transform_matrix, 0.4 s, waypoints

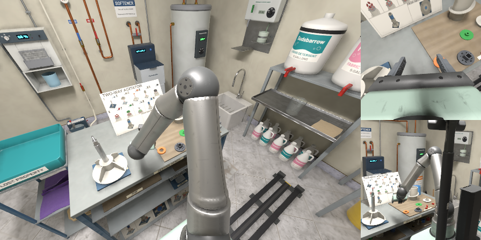R 548 -15 133, 68 -31 -66, -42 -91 0, 83. Base. Camera 4 105 736, 64 -41 -65, -54 -84 0
matrix: 0.599 -0.419 0.682 0.548 -0.277 -0.908 -0.314 -0.015 0.751 -0.001 -0.660 0.133; gripper: 0.083
base: 0.000 0.000 0.000

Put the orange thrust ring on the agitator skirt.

matrix: 0.543 -0.578 0.609 0.540 -0.388 -0.816 -0.429 -0.095 0.745 -0.003 -0.667 0.061; gripper: 0.074
